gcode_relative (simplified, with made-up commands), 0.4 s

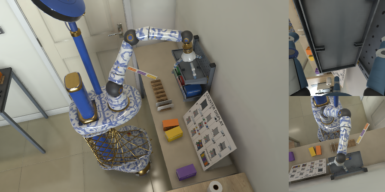R 576 -31 1152, 13 -10 -99, 80 -57 16, 142, tips 0 -99 135, 98 57 126, -86 49 135. Base. Camera 56 -964 2217, 12 60 -79, 95 -29 -8

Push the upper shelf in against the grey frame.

G91 G1 X-1.9 Y3.7 Z5.8 A-1.4 B-2.4 C0.3 S142.1
M100 (index) -10.4 -7.5 15.9
M100 (middle) 0.6 -0.2 1.3
